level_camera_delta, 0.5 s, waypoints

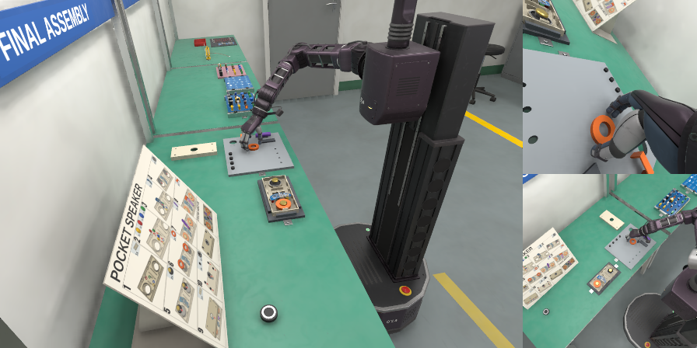R -64 610 1111, 0 100 0, -76 0 -64, 56, tips 13 5 105, 20 73 105, 5 73 105, -8 34 56, -18 33 50. Base. Camera 624, -3 56 83, 100 5 0

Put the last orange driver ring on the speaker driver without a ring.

R500502500500500500490t500505500i500495500m500495500r500500500l500500499
